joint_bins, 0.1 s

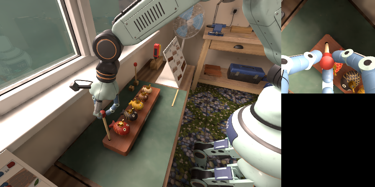R joints -23 33 82 1 43 100, 563 264 235, 20 16 -97, 23 -97 -11, 20, tips 0 -19 146, 14 8 146, -17 9 146. Torso joints 254. Base. Camera 297 513 592, 31 -72 -63, -92 -39 -1

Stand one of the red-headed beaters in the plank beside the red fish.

128 128 128 128 128 128 8 128 128 128 128 128 128 128 128 128 128 128 128 128
